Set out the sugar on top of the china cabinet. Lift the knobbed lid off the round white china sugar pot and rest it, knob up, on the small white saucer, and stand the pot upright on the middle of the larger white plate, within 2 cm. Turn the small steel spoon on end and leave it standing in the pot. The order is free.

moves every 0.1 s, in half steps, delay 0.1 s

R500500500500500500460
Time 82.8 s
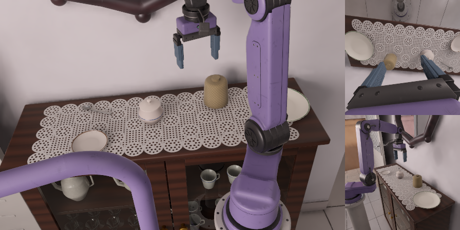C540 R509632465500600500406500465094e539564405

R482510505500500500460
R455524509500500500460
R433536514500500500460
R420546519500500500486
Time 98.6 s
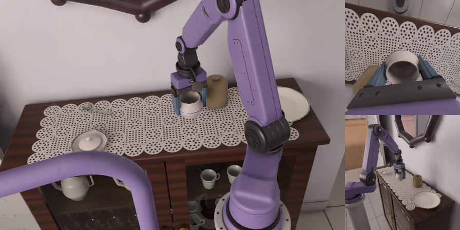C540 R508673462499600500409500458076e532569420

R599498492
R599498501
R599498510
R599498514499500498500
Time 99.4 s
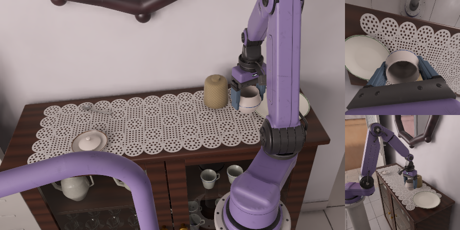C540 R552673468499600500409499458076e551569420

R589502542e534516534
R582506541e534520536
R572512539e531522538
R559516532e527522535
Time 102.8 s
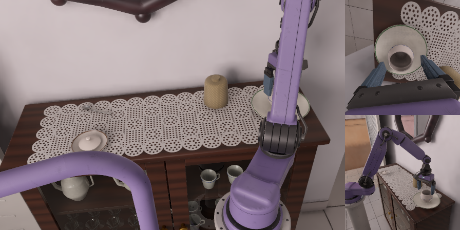C540 R571669479500600500410500457094e557571425

R403486469500488500460
R399496469498486501500
R398500472498484501500
R397504474500484500460
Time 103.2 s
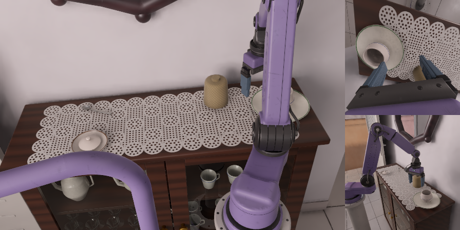C540 R550666472500600500414500449058e546567419

R399504478500484500478
R398504481498482501500
R395504484499482503500
R395506489501482502500
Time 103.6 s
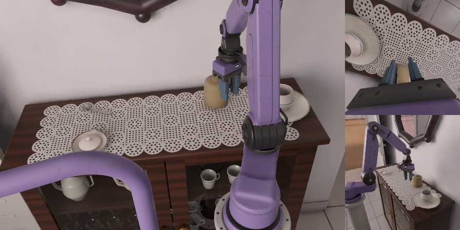C540 R527667468500600500422500438032e535567417

R394506491500482500500
R395504498500484500500
R395504502500484500500
R395504507498482501500
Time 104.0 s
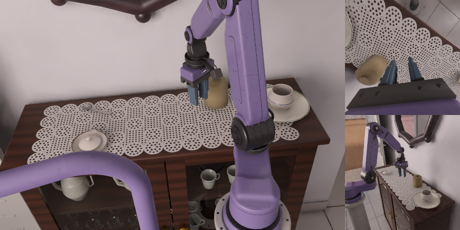C540 R504668466501600500430501428032e523568420

R395504511499482503500
R396504516501484502500
R397506519500484500500
R400506524500482500500
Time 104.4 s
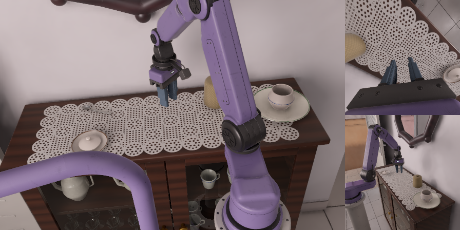C540 R480669469500600500441500420032e509573426

R400504529501482502500
R399504532501484502500
R400506533501484502500
R401510535500482500500
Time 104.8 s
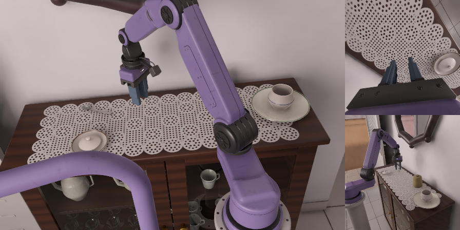C540 R457670476500600500452500412032e494581432

R407516537500484500500
R413526536501486502500
R423532533501490502500
R441538526501494502500
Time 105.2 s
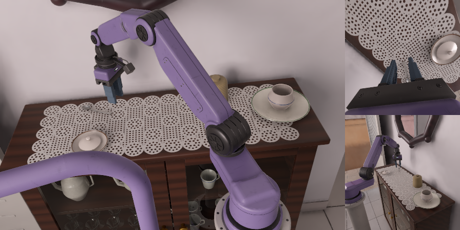C540 R437675483500600499463499407032e479596439

R462542517
R480536510
R490526503
R497514504
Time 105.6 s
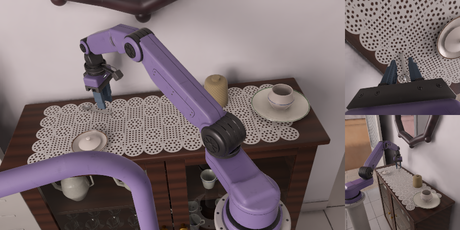C540 R430683486500600499464499407032e474604441

hold
hold
hold
R500520500500498500500
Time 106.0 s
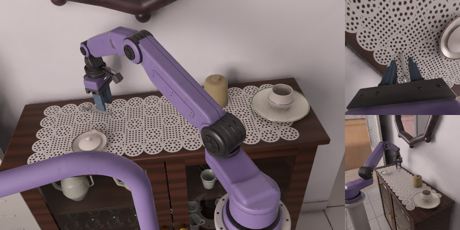C540 R430684487500600500464500407032e474604442

R500538500500496500500
R502536499
R502524499
R500512500
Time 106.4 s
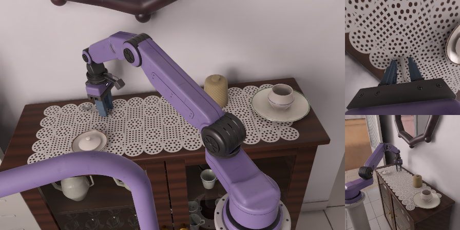C540 R430691487500600500466500406032e473607443

hold
hold
R500502500500500500468
hold
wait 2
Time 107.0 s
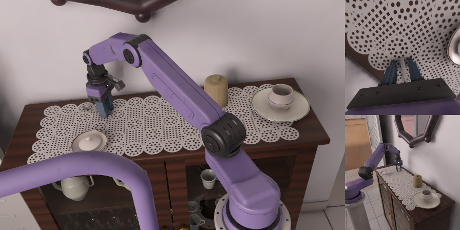C540 R430692487500600500466500406011e473608443

hold
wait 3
R499484498
R504464498
R523440497499500498500
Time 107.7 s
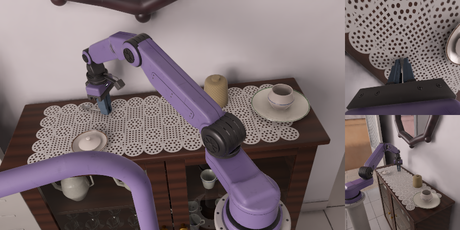C540 R430688487500600500466500406010e474605442

R547428491498500496500
R572436483499500494500
R588454479497500490500
R595466480494502488500e557454489
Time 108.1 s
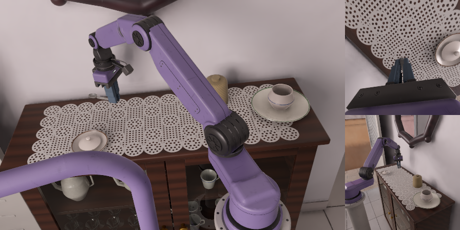C540 R445675483504600499466500406010e484591438

R596472477492502484500e554462490
R600476476494500483500
R600478476493500481500
R601478477493502481500
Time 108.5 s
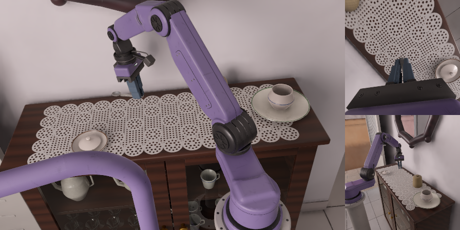C540 R467669478516598493465499406010e496583435

R599478478493502481500
R599478478493500481500
R599478478493500481500
R600478480493502481500
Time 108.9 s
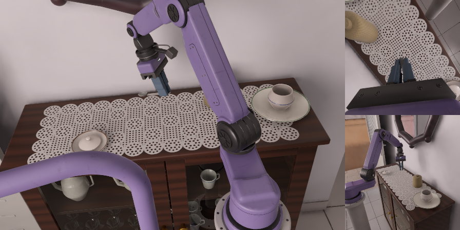C540 R489664473530595488464499407010e505577432

R601478482493502481500
R601478482492502480500
R602478484492502480500
R599478487492500480500
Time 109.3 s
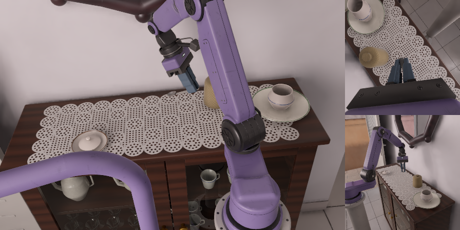C540 R512659469543589482462499407010e515573429

R601476491492500480500
R601478495492502480500
R602478497492502480500
R602478501491500478500
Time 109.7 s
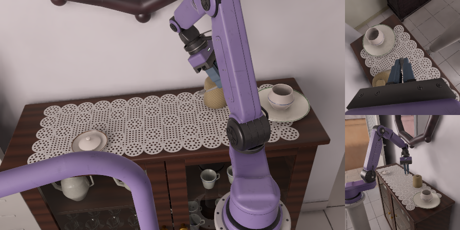C540 R534654468556580476462499408010e523572429

R602478506491500478500
R600480511491502478500
R600480516493502477500
R601480518493500477500
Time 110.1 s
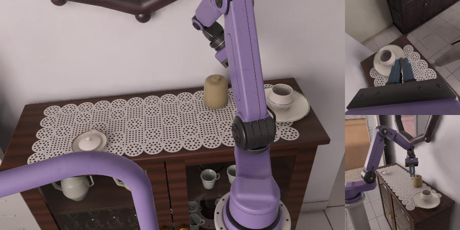C540 R557649470568567470460499408010e530573432

R600484520492500480500
R594490521494500483500
R587496520496500488500
R571502515498500492500
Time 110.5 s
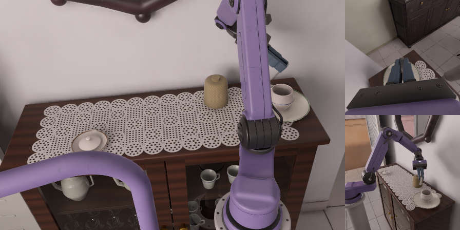C540 R578647474576556467460500408010e538576438

R556508512
R539514509
R522516504
R507510501
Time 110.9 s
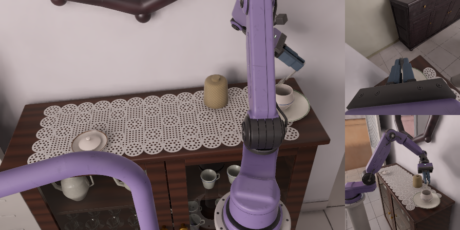C540 R588650476577555466460500408010e543579441

R500504500
hold
hold
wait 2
R495514503
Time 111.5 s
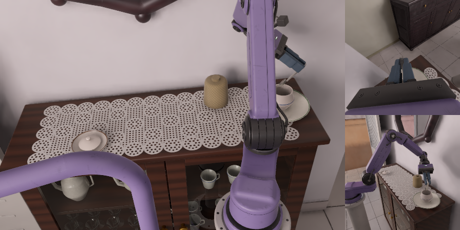C540 R588650476577555467460500408010e543579441

R491530505
R491538505
R495542503
R497544499
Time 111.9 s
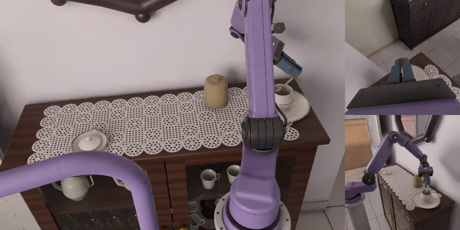C540 R586658477577555467460500408010e542582445

R500542500500500500500
R500538500
R500532500
R500524500
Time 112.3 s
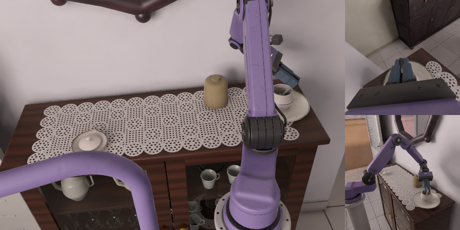C540 R586667477577555467460500408010e542587449

R500516500
hold
hold
hold
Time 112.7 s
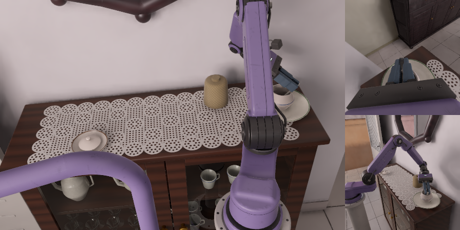C540 R586669477577555467460500408010e542588450

R500500500500500500522
hold
hold
hold
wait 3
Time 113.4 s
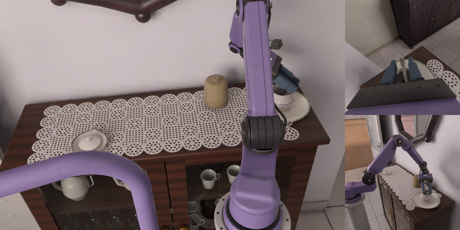C540 R586669477577555467460500408032e542588450

hold
R484476504
R468452508500500500540
R458434506500500500540
R456426498500500500540
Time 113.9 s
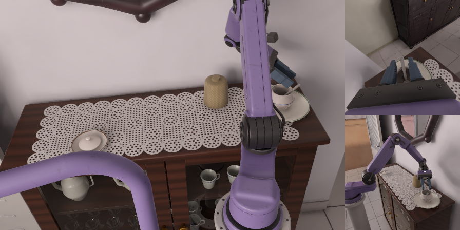C540 R580659478577555467460500408032e538583446

R460426492499500498540e485470463
R464434487499500498540
R476450488500500500531
R484468490
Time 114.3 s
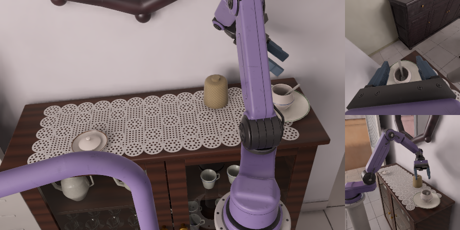C540 R572645476577555467460500408072e535577438

R493486495
R497496499
hold
hold
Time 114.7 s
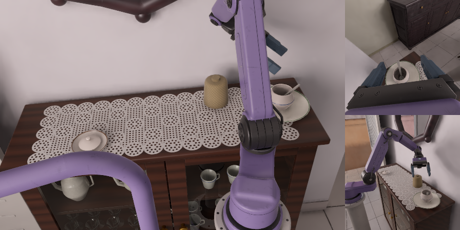C540 R571643475577555467460500408094e535576437

hold
hold
hold
hold
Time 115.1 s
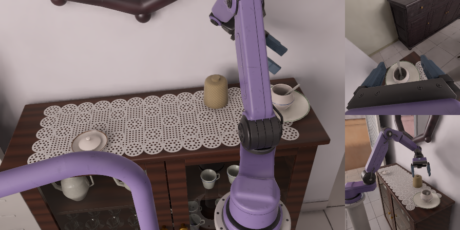C540 R571643475577555467460500408094e535576437

hold
hold
hold
hold
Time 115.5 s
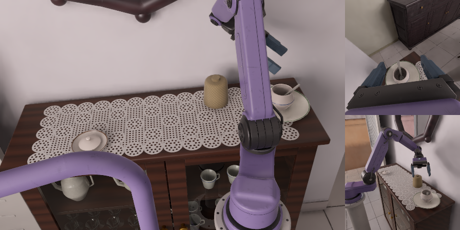C540 R571643475577555467460500408094e535576437

done
